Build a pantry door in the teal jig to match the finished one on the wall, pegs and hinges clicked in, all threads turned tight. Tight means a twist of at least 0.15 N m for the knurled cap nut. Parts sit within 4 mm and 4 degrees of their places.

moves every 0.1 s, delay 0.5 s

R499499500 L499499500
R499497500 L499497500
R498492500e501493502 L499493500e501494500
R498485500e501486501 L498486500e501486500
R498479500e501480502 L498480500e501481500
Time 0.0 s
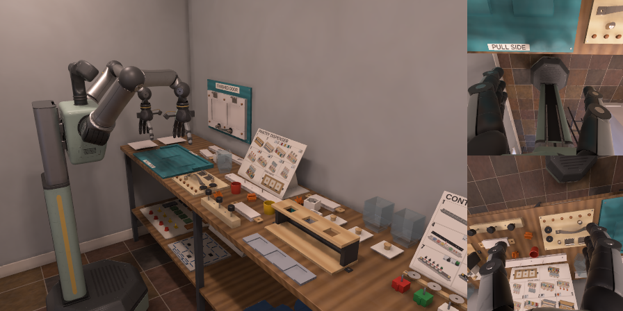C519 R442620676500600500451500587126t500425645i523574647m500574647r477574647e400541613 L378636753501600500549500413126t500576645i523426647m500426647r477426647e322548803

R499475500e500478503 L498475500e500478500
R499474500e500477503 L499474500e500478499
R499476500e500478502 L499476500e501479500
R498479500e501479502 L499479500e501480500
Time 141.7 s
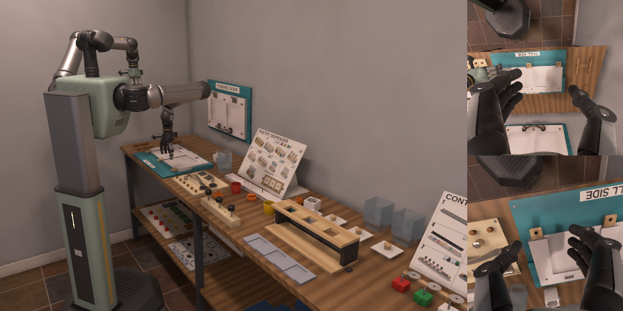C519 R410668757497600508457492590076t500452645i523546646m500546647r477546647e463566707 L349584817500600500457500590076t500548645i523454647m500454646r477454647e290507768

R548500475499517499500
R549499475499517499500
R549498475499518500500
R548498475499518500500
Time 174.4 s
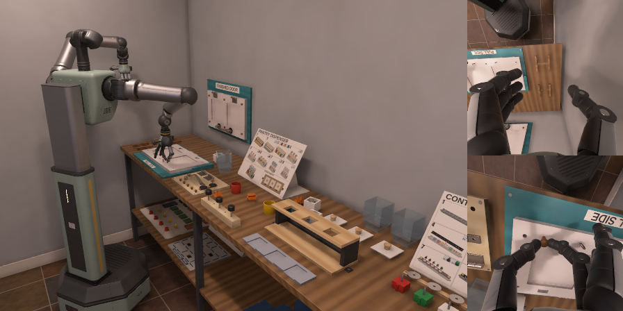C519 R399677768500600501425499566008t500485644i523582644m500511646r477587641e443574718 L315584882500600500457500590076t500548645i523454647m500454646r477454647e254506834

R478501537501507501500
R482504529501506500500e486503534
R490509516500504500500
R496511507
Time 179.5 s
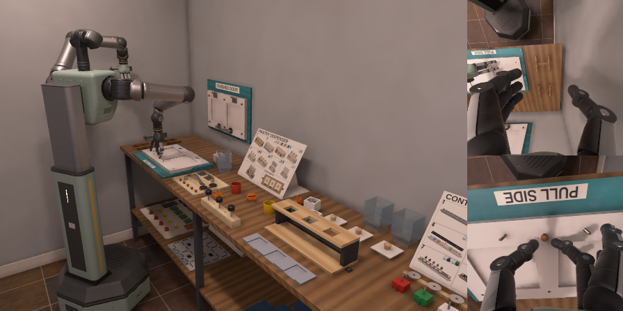C519 R382682802500600500445500584020t500480644i523593636m500518647r477596635e434580760 L315584883500600500457500590076t500548645i523454647m500454646r477454647e254506834

Rt500506500m500495500
Rt500506500m500495500
Rt500506500m500495500
Rt500506500m500495500
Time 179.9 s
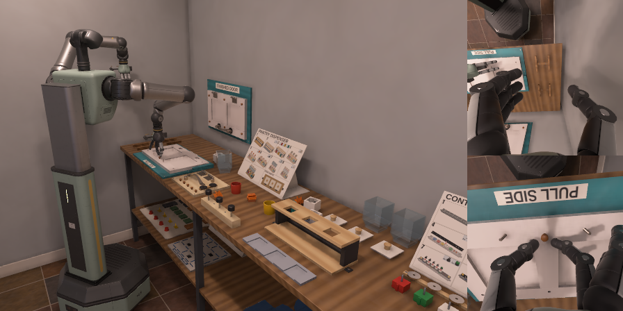C519 R382682802500600500445500584017t500481645i523602630m500516647r477600631e434580760 L314584883500600500457500590076t500548645i523454647m500454646r477454647e254506834

Rt500506500m500495500
Rt500511495i500498502m500484492r500502498
R499502499t500526484i500494505m500463473r500499500
R498506500t500522487i500494505m500467479r500493506
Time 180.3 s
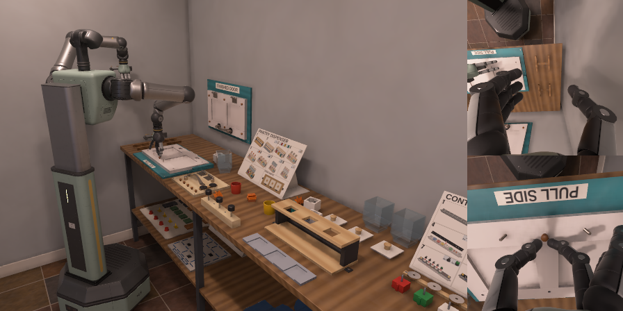C519 R382682802500600500445500584006t500487645i523603629m500510647r477600632e434580760 L315584883500600500457500590076t500548645i523454647m500454646r477454647e254506834

R498509500t500514492i500494505m500477487r500490507
R499510500t500507496i500494505m500487494r500490507
R499512499t500503498i500494505m500492497r500497502
R500513499i500496503r500501499
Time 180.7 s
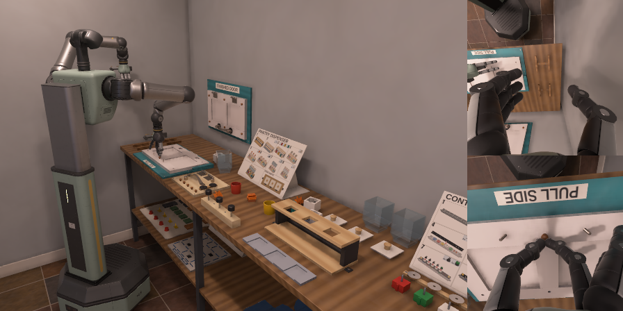C519 R382682802500600500445500584000t500492645i523602629m500506647r477599632e434580760 L314584883500600500457500590076t500548645i523454647m500454646r477454647e254507834

R500513499t500505499i500502498r500506496
Ri500505496r500506496
R500509498t500506499m500491497r500505496
R500504498i500507494r500505496e499499502
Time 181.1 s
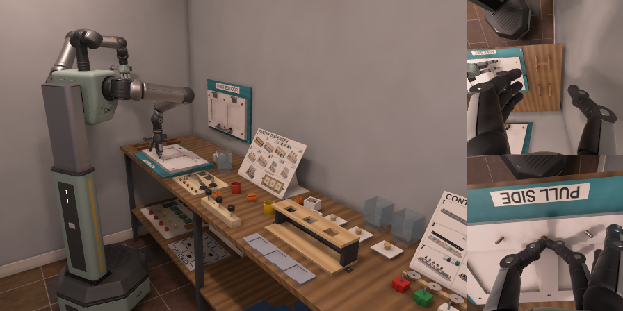C519 R382685802500600500445500584000t500493644i523595636m500505646r477588640e433582761 L314584882500600500457500590076t500548645i523454647m500454646r477454647e254506834

R500501498m500491497r500504496
Rr500506495
hold
Ri500505496
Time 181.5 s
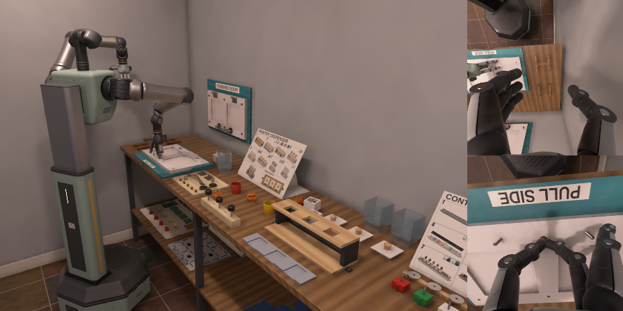C519 R382686802501600500445500584000t500492643i523592638m500505646r477593637e433583761 L314584882500600500457500590076t500548645i523454647m500454646r477454647e255507835

hold
R500495498t500503499m500493497r500503498
R500485498t500496500i500504497m500502498
R504478491t500488500i500504496m500512499r500506495
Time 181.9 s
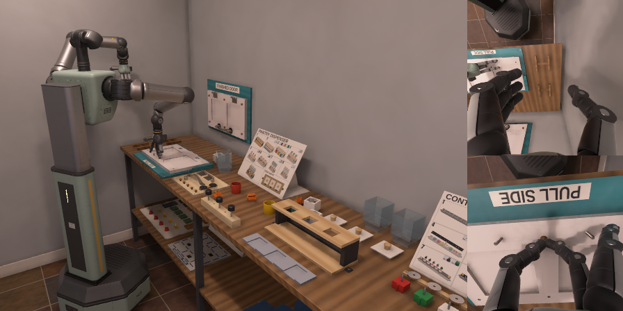C519 R382685802500600500445500584000t500493644i523594636m500506647r477595636e433582761 L315584883500600500457500590076t500548645i523454647m500454646r477454647e255507834

R509480479t500485500m500515500
R516487467i500504497
R520494459r500502498
R523499455
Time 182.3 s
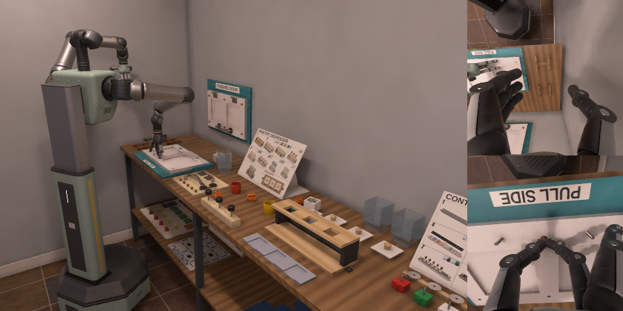C519 R382685802500600500445500584000t500493645i523597634m500506647r477596635e433581761 L314584883500600500457500590076t500548645i523454647m500454646r477454647e254507834

R524500454
R523500455r500502498
R522500454
R522499454
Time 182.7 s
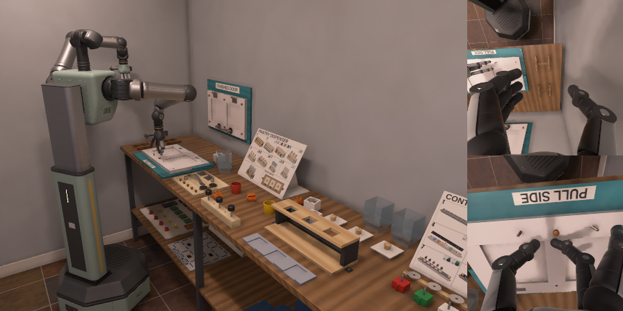C519 R387677792500600500445500584022t500479645i523602630m500519646r477602630e440577746 L314584883500600500457500590076t500548645i523454647m500454646r477454647e254507834

R523499454
R523499454
R523500455
R522500456
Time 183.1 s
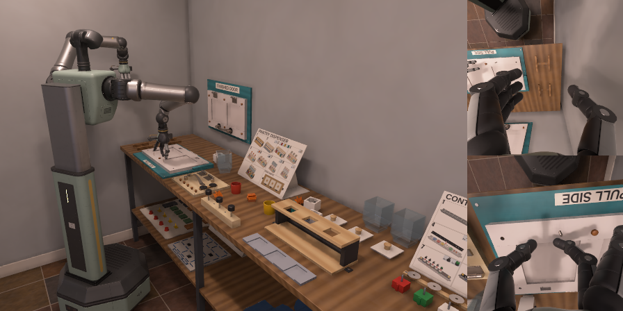C519 R398677772500600500445500584026t500477645i523603629m500521647r477601631e443575719 L315584883500600500457500590076t500548645i523454647m500454646r477454647e254507834

R523499455e470492442
R523499455
R522500455501500499500
R521501457
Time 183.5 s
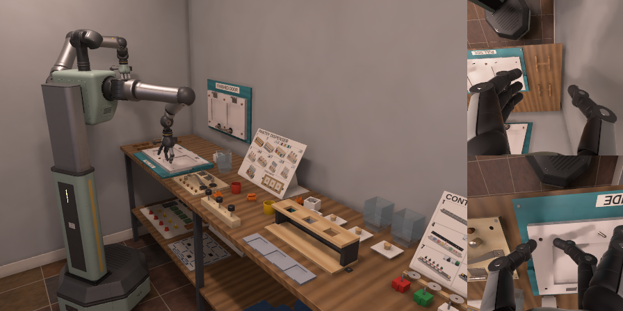C519 R407677754500600500445500584026t500477645i523603629m500521647r477601631e440573697 L315584883500600500457500590076t500548645i523454647m500454646r477454647e255507834

R518503464
R513507476
R507511487e497503496
R502509494
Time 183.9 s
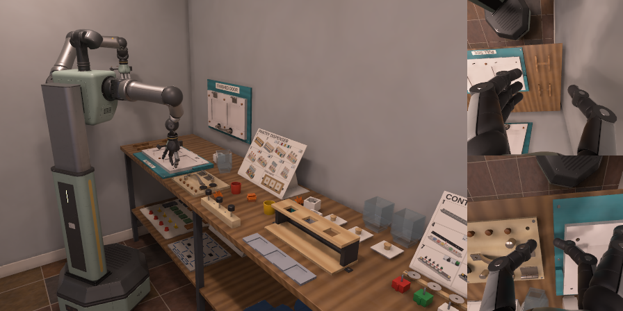C519 R417677735499600500445500584026t500477645i523603629m500521647r477601631e427569671 L315584883500600500457500590076t500548645i523454647m500454646r477454647e255507834

hold
hold
hold
hold
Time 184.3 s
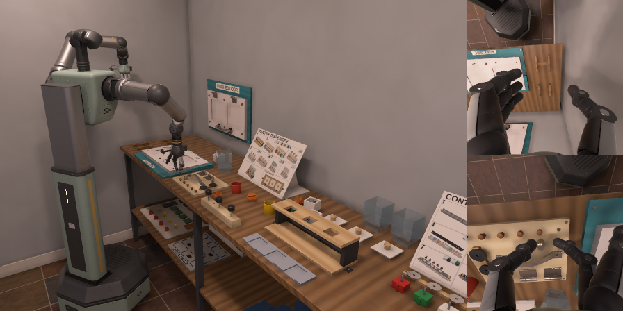C519 R426680718500600500445500584026t500477645i523603629m500521647r477601631e416565658 L315584882500600500457500590076t500548645i523454647m500454646r477454647e255507834

R501507501
R502515502
R501517501
R500515500500500500500
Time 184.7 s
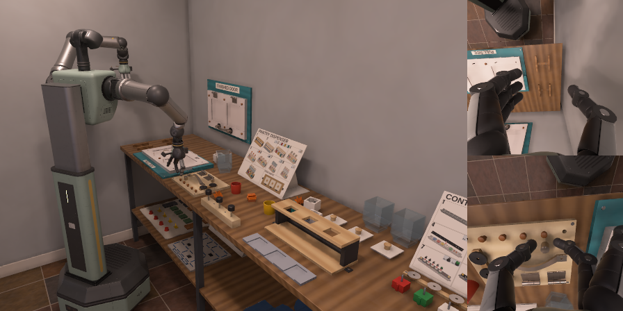C519 R426681718500600500445500584026t500477645i523603629m500521647r477601631e415565658 L315584883500600500457500590076t500548645i523454647m500454646r477454647e255507834

R499513500
R499511500
R498506499
hold
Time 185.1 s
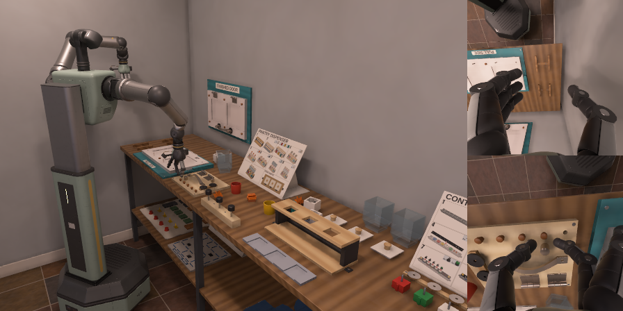C519 R427685718500600500445500584026t500477645i523603629m500521647r477601631e418566660 L315584883500600500457500590076t500548645i523454647m500454646r477454647e255507834

hold
Rt500501500m500498500r500502498
Rt500504500m500495500
hold
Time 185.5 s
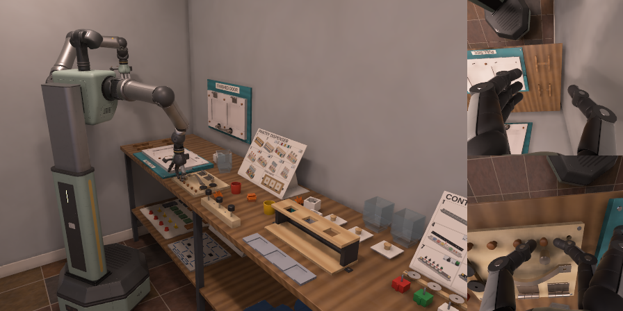C519 R427691718500600500445500584026t500477645i523603629m500521647r477601631e421567664 L315584883500600500457500590076t500548645i523454647m500454646r477454647e255507834

Rm500495500
Rt500504500m500495500
Rt500504500m500495500
Rt500504500m500495500
Rt500504500m500495500
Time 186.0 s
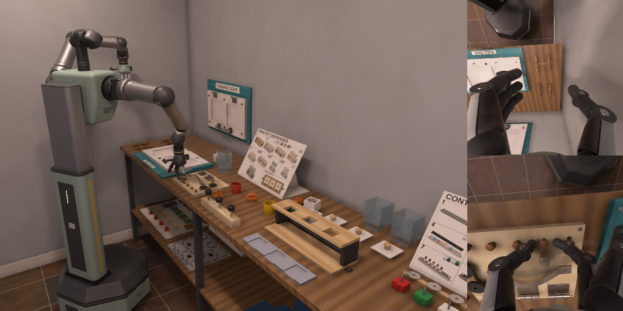C519 R427691718500600500445500584022t500478645i523603629m500518647r477600631e421567664 L315584883500600500457500590076t500548645i523454647m500454646r477454647e255507834

Rt500505500m500495500
Rm500498500
Rt500502499m500496498r500502498
Rt500505498i500496503m500491496r500500499
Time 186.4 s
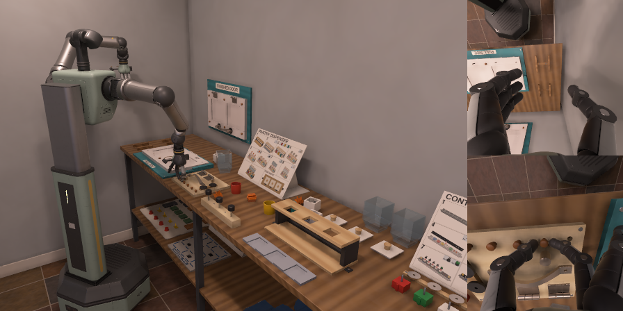C519 R427691718501600500445501584014t500481645i523603629m500513647r477600631e421567664 L315584883500600500457500590076t500548645i523454647m500454646r477454647e255507834

Rt500509496i500494505m500485493r500496503
Ri500494505r500494505
R499499500t500509497i500494505r500494504
R499491500i500494505r500496503
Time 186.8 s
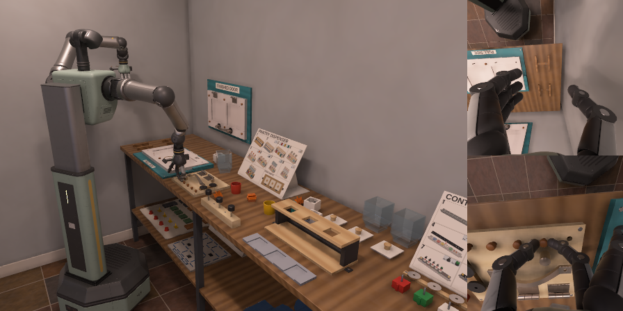C519 R427691718501600500445501584011t500482645i523603629m500511647r477600631e421567664 L315584883500600500457500590076t500548645i523454647m500454646r477454647e255507834

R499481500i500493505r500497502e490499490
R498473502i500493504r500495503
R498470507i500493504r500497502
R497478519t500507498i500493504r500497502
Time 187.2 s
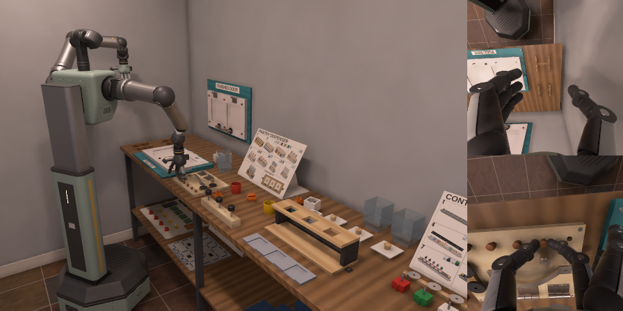C519 R427691718500600500445500584009t500483644i523597634m500510646r477593637e421567664 L315584883500600500457500590076t500548645i523454647m500454646r477454647e255507834

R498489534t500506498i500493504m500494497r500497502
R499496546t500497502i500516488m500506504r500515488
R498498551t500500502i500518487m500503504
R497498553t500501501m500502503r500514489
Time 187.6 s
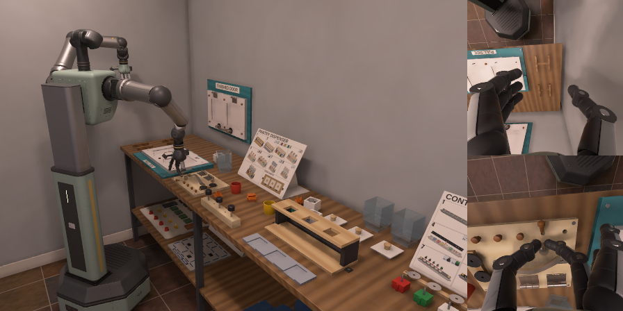C519 R427683719500600500445500584000t500487643i523589639m500502643r477588640e418567660 L315584882500600500457500590076t500548645i523454647m500454646r477454647e255507834

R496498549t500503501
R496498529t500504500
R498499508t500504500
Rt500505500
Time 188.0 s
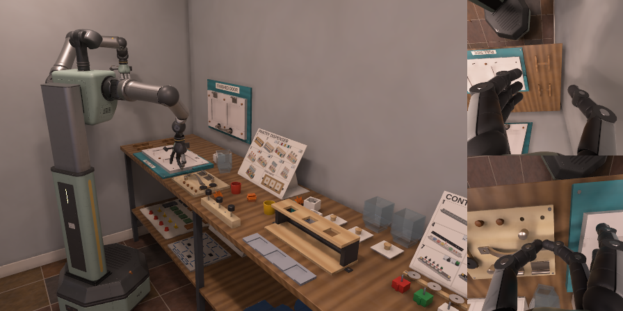C519 R427679735500600500445500584000t500487644i523591638m500504644r477593637e426568669 L315584883500600500457500590076t500548645i523454647m500454646r477454647e255507834

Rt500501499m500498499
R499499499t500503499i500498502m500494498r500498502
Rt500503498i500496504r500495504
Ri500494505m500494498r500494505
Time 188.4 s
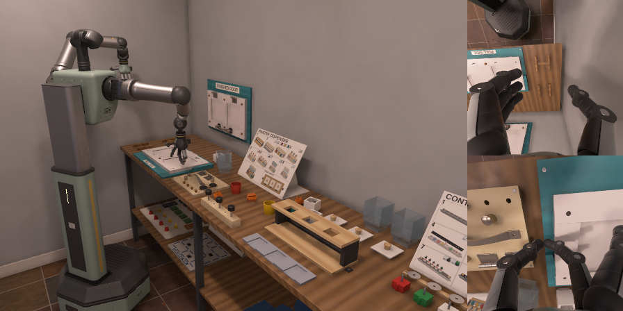C519 R426678752500600500445500584000t500489645i523602629m500505647r477602629e437571688 L315584883500600500457500590076t500548645i523454647m500454646r477454647e254507834

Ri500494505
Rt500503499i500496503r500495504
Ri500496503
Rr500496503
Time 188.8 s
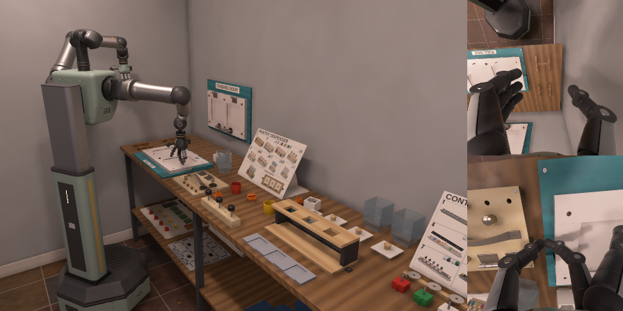C519 R426678751500600500445500584000t500490645i523602630m500505647r477602630e436571688 L315584882500600500457500590076t500548645i523454647m500454646r477454647e255507834

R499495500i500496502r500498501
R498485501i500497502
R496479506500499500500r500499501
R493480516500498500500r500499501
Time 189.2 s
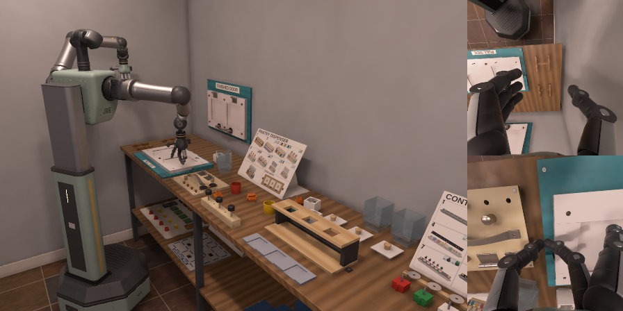C519 R426678752500600500445500584000t500490645i523596635m500504647r477595635e436571688 L315584883500600500457500590076t500548645i523454647m500454646r477454647e255507834

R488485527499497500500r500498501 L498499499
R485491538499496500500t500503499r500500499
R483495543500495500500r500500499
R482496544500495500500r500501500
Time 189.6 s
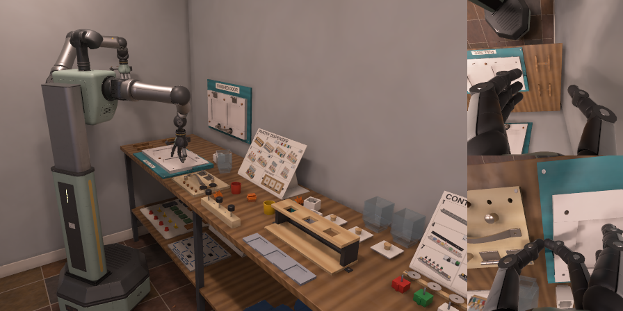C519 R426673753500600501445500583000t500490645i523592638m500504647r477592637e436570687 L315584883500600500457500590076t500548645i523454647m500454646r477454647e255507834

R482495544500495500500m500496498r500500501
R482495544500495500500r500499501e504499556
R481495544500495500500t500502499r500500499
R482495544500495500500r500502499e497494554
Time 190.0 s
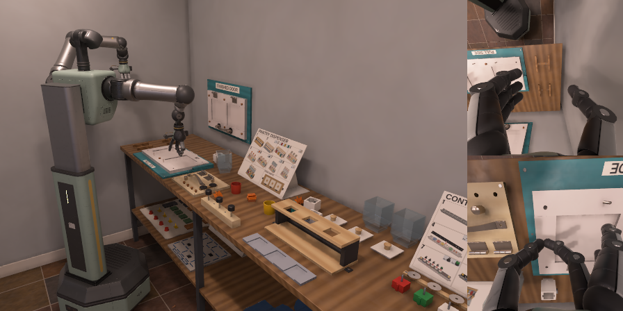C519 R420669768500600500440500580000t500490645i523591638m500504647r477591638e442571703 L315584883500600500457500590076t500548645i523454647m500454646r477454647e255507834

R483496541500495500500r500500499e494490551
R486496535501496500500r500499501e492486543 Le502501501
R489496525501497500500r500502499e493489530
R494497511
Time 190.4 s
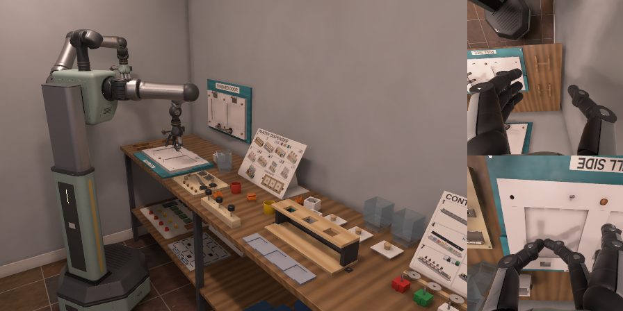C519 R414668785500600500435500576000t500490645i523591638m500504647r477591638e444571721 L315584883500600500457500590076t500548645i523454647m500454646r477454647e254507834

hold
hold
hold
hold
